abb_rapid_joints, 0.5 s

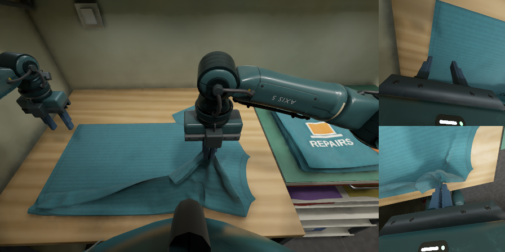R joints 76 24 -76 112 -99 103 86, 373 -48 996, 0 -1 -100, 1 -100 1, 4. L joints 61 52 -55 71 -110 95 14, 530 414 931, 0 0 -100, 2 -100 0, 45. Torso joints 433. Base. Head 0 46. Camera 110 0 1362, 70 0 -72, 0 -100 0
T_ROB_R: MoveAbsJ [75.9,23.7,-75.8,112.4,-98.8,103.3,85.8], vmax, fine, tool0;
T_ROB_R: g_MoveTo 3.8;
T_ROB_L: MoveAbsJ [60.9,52.0,-54.6,71.4,-110.4,94.9,14.2], vmax, fine, tool0;
T_ROB_L: g_MoveTo 44.5;
Set_torso [433.1];
Set_base [0.0,0.0,0.0];
Set_head [-0.1,45.9];

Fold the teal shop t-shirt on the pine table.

T_ROB_R: MoveAbsJ [75.2,25.1,-75.7,117.6,-98.1,103.9,89.6], vmax, fine, tool0;
T_ROB_R: g_MoveTo 0.0;
T_ROB_L: MoveAbsJ [60.9,52.1,-54.6,71.6,-110.4,94.9,14.2], vmax, fine, tool0;
Set_base [21.8,5.0,0.1];
Set_head [0.0,46.1];
